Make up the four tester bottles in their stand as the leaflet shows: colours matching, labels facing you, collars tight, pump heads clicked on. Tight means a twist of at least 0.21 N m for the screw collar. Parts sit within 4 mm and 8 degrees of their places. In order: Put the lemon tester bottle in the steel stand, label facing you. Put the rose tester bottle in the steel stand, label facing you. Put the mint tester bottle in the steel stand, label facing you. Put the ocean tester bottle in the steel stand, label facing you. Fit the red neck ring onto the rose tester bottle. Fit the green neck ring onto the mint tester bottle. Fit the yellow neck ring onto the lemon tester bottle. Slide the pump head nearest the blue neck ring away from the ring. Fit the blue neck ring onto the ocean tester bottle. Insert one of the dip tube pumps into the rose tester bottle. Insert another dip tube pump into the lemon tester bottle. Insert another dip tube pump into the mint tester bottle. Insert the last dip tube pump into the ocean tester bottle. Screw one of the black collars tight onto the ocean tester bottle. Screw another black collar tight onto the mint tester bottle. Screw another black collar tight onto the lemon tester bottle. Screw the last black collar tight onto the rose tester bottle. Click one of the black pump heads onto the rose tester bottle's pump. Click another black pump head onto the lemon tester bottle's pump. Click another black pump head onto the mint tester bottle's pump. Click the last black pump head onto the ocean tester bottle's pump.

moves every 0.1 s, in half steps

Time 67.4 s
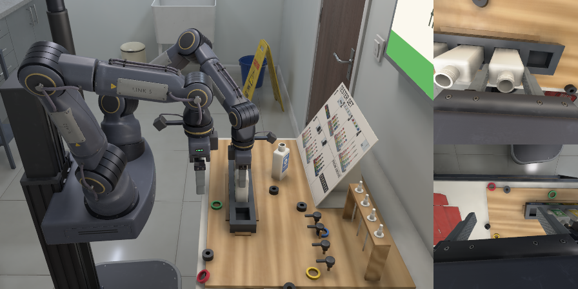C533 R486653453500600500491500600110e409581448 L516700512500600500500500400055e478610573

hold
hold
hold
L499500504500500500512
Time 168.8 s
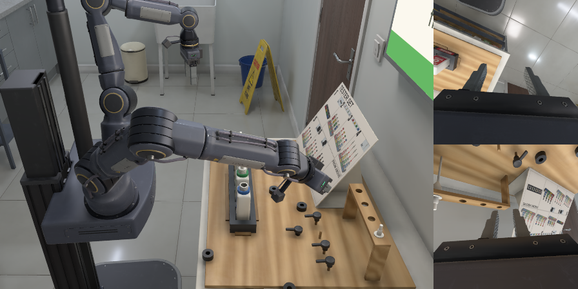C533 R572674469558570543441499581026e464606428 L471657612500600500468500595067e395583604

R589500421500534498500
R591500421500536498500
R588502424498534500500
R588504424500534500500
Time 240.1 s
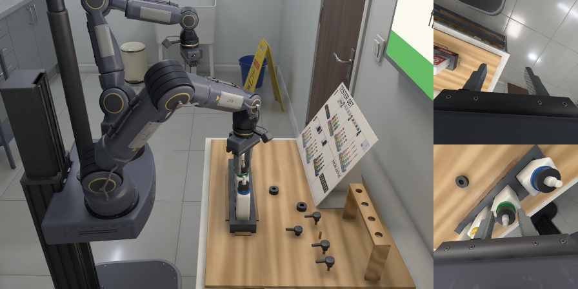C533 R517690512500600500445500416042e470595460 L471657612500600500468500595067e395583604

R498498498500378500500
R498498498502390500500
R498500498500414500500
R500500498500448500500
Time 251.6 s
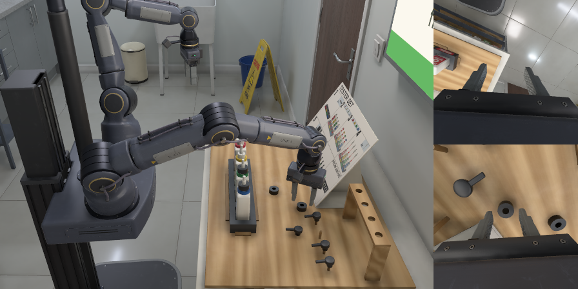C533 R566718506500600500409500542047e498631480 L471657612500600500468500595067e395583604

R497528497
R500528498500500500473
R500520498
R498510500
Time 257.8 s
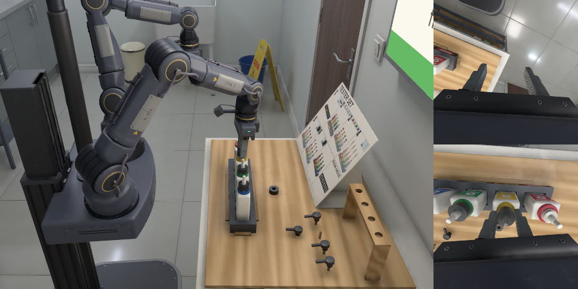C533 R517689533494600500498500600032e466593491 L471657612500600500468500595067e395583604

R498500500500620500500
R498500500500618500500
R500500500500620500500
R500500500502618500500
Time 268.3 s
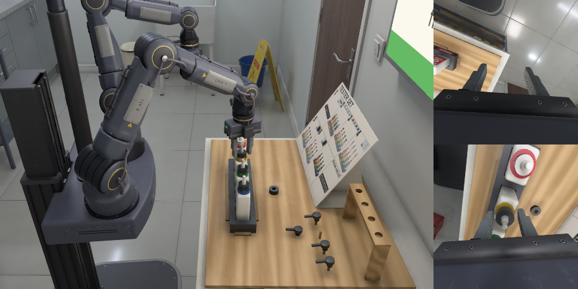C533 R517690533500600500587500549042e458591500 L471657612500600500468500595067e395583604

R498498498500386500500
R498498498500388500500
R498498498500388500500
R500500498500388500500
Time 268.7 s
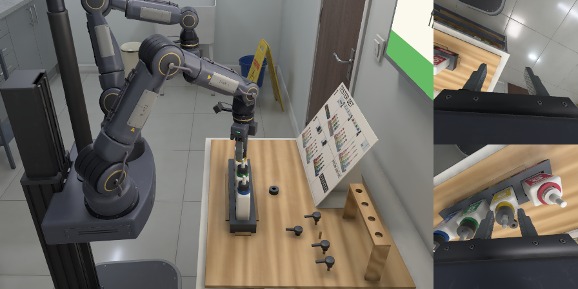C533 R517690533500600500524500597042e462591493 L471657612500600500468500595067e395583604

R500500498500386500500
R498498498500390500500
R498498498500388500500
R498498498500386500500
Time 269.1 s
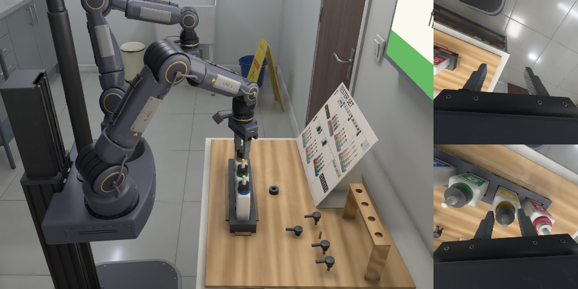C533 R517690533500600500445501583042e466592487 L471657612500600500468500595067e395583604

R498498498500386500500
R497498497500388500500
R498500498500388500500
R500500498500388500500
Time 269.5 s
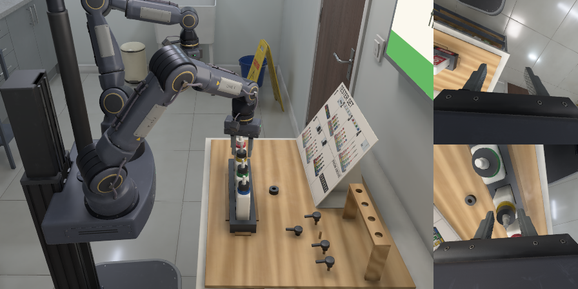C533 R517690533500600500401500515042e471594481 L471657612500600500468500595067e395583604

R500498498500388500500
R500498498500388500500
R498500498500388500500
R498500498500388500500
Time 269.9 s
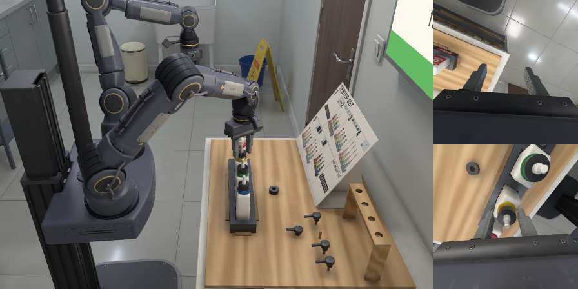C533 R517690533500600500422500437042e475597476 L471657612500600500468500595067e395583604

R498500498500388500500
R498498498500386500500
R498498498500386500500
R498498498500402500500
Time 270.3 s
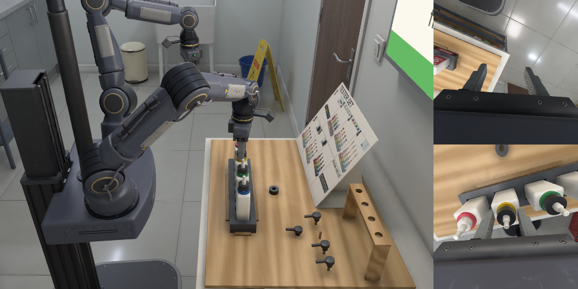C533 R517690533500600500493500400042e479601471 L471657612500600500468500595067e395583604

R498500498500422500500
R498500498500448500500
R500498498500478500500
hold
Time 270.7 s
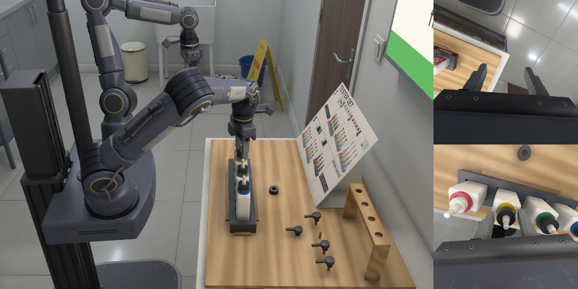C533 R517690533500600500533500406042e480603469 L471657612500600500468500595067e395583604

hold
hold
R498500498500500500477
hold
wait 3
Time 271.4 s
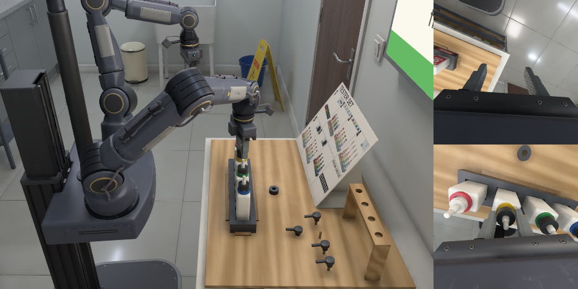C533 R517690533500600500533500406033e481603469 L471657612500600500468500595067e395583604

hold
R498498498502514500500
R498498498502540500500
R498498500500568500500
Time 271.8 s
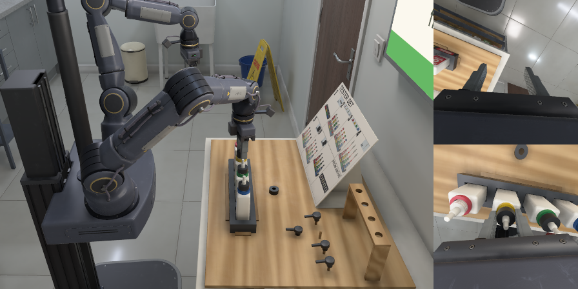C533 R517690533500600500520500402032e480602470 L471657612500600500468500595067e395583604

R498498500500594500500
R498498500500610500500
R498498500502614500500
R498498500502618500500
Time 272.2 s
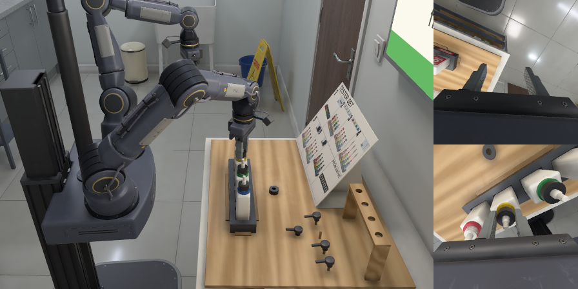C533 R517690533500600500447500415032e476599474 L471657612500600500468500595067e395583604

R498500500500616500500
R498500500500618500500
R498500498500616498500
R498500498500616498500
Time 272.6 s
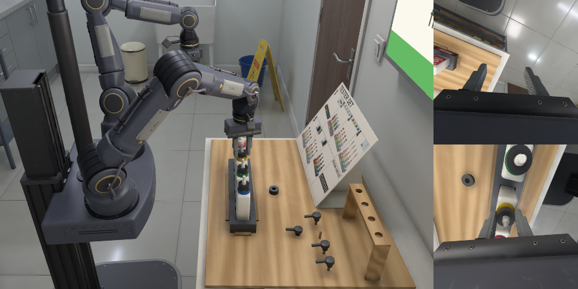C533 R517690533500600500401500483032e472596479 L471657612500600500468500595067e395583604

R500500498500616500500
R500500498500618500500
R500500498500618500500
R498500498500616498500
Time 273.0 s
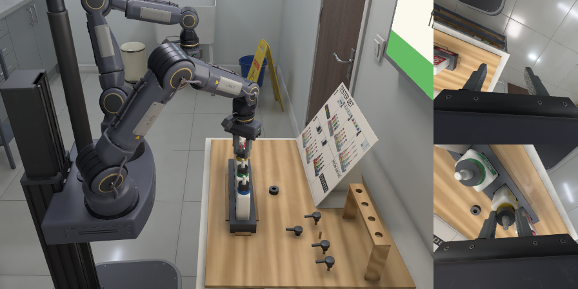C533 R517690533500600500422500563032e468593485 L471657612500600500468500595067e395583604

R498500498500618500500
R498500498500616500500
R500500498500614500500
R498500498500618500500
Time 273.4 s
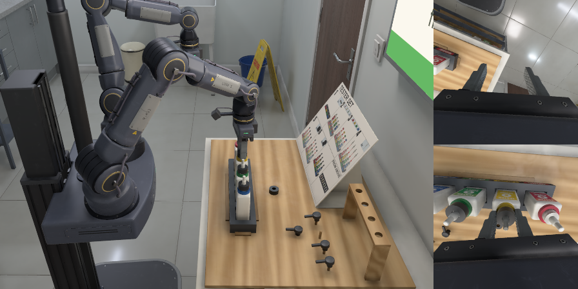C533 R517690533500600500496500600032e464592491 L471657612500600500468500595067e395583604

R498500498500618498500
R498500498500614498500
R498500498502616500500e476498540
R500500498502608500500
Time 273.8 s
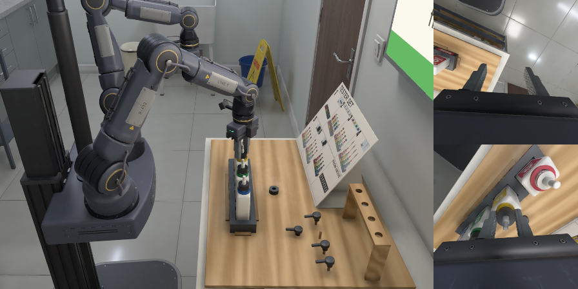C533 R517690533500600500572500569032e459591498 L471657612500600500468500595067e395583604

R500500500500600500500
R500500500500586498500
R498500498500572498500
R498498498502558498500
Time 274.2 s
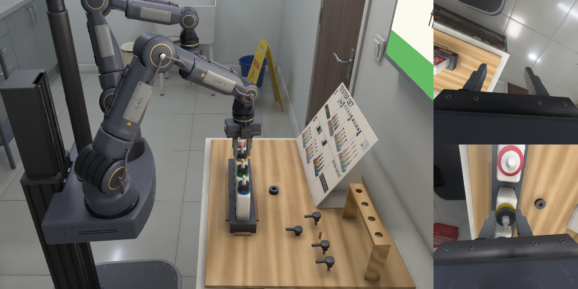C533 R517690533500600500599500511032e456591505 L471657612500600500468500595067e395583604

R500498498502546500500
R500498498500538500500
R500498498500530500500
R498498498500524498500
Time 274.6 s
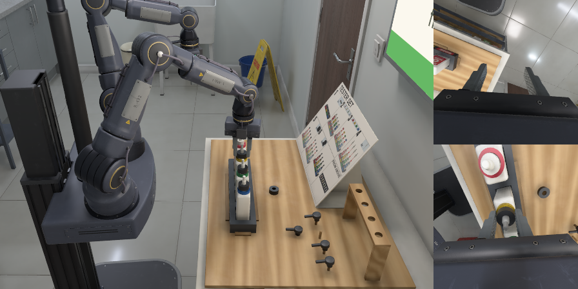C533 R517690533500600500598500482032e454592508 L471657612500600500468500595067e395583604

R498500498500522498500
R498500498500518500500
R499500496502514500500
R499498496502510500500
